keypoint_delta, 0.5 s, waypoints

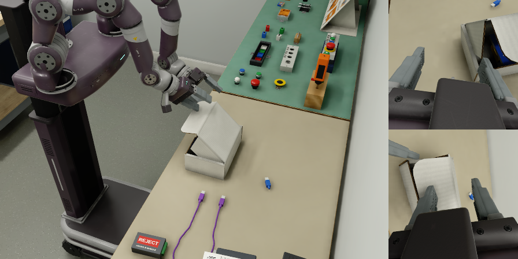R 25 856 1102, 77 63 12, 64 -73 -25, 58. L 63 921 1219, 75 48 -45, -60 23 -76, 90. Base. Camera 1059, 0 66 75, 100 0 0

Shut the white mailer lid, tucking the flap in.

R501501500497503501502496498 L545483513424548511472541454 B500500500
